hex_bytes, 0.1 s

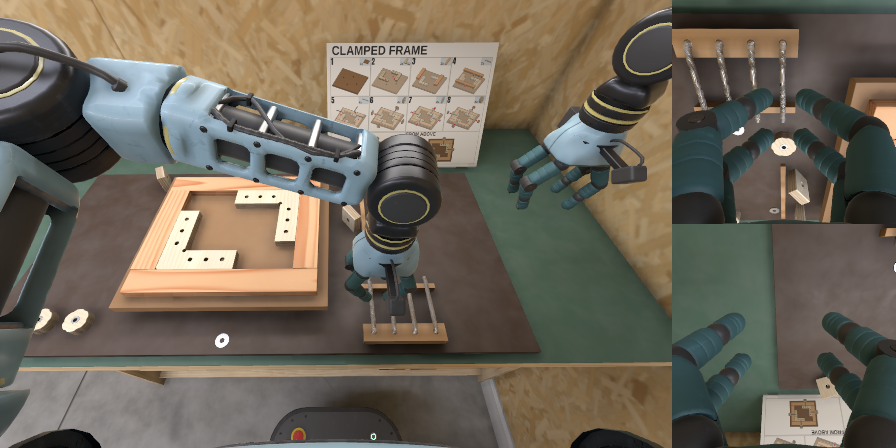R 338 331 319, 0 100 0, -100 0 0, 57, tips 19 -36 131, 19 36 131, -19 36 131, -19 -36 131. L 64 405 194, 0 100 0, -100 0 0, 16, tips 19 16 131, 19 -16 131, -19 -16 131, -19 16 131. Base. Head 0 52. Camera 528, 0 79 61, 100 0 0

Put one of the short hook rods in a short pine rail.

8037F38038008008007D58008008008008008008008008008008008008047F1800800800800D8E800800800800800800800800800800800800800800800800800
